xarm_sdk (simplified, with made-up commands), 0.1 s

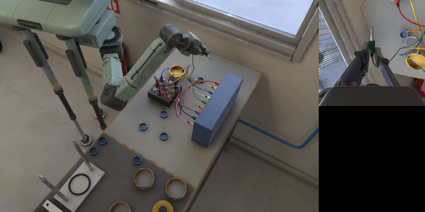R 700 -6 1132, 45 55 -70, -51 -49 -71, 13. Base. Camera 808 -895 1963, -20 54 -82, 95 31 -3
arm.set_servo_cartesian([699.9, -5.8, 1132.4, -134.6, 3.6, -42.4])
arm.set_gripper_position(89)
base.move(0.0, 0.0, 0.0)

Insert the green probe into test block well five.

arm.set_servo_cartesian([673.2, -37.5, 1136.8, -131.0, 12.8, -49.7])
arm.set_gripper_position(2)
